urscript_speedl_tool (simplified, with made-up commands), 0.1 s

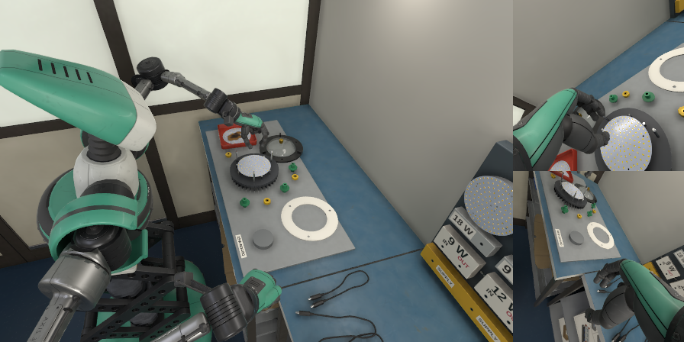R -15 650 291, 1 100 1, 50 -1 87, 47, tips 15 16 125, 24 77 125, 6 78 125, -10 40 66, -21 39 59. L -11 650 872, 12 99 -3, -96 11 -26, 27, tips 15 -26 125, 24 -68 125, 6 -68 125, -10 -41 66, -21 -40 60. Base. Camera 1605, -1 67 74, 100 1 0

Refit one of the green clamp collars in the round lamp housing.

right: speedl(in_tool([0.000, 0.000, 0.000, 0.00, 0.00, 0.00]), a=5)
right: rq_move(130)
right: set_thumb([0.000, 0.000, 0.000])
right: set_index([0.000, 0.000, 0.000])
right: set_middle([0.000, 0.000, 0.000])
right: set_ring([0.000, 0.000, 0.000])
right: set_little([0.000, 0.000, 0.000])
left: speedl(in_tool([0.006, 0.069, 0.014, -0.29, -0.16, 0.00]), a=5)
left: rq_move(183)
left: set_thumb([0.000, 0.000, 0.000])
left: set_index([0.000, 0.000, 0.000])
left: set_middle([0.000, 0.000, 0.000])
left: set_ring([0.000, 0.000, 0.000])
left: set_little([0.000, 0.000, 0.000])
set_base([0.000, 0.000, 0.00])
